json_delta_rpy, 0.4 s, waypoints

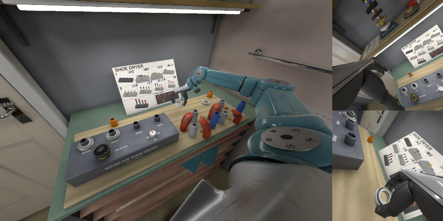R 513 -496 83, 0 0 -100, 91 42 0, 51, tips 15 11 124, 21 77 125, 4 77 125. L 402 -79 548, 0 0 -100, -100 0 0, 96, tips 15 12 123, 21 -106 124, 4 -106 125. Base. Camera 142 -57 494, 57 -51 -64, -67 -74 0

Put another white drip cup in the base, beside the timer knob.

{"right": {"position": {"x": -2.9, "y": 136.4, "z": 50.0}, "rotation": {"roll": 0.2, "pitch": 0.0, "yaw": 0.1}, "grip": 0.38, "thumb": {"thumb_x": 0.1, "thumb_y": 6.7, "thumb_z": -0.4}, "index": {"index_x": 0.2, "index_y": -3.4, "index_z": -0.5}, "middle": {"middle_x": 0.1, "middle_y": -3.0, "middle_z": -0.7}}, "left": {"position": {"x": -0.1, "y": -0.2, "z": -0.2}}}
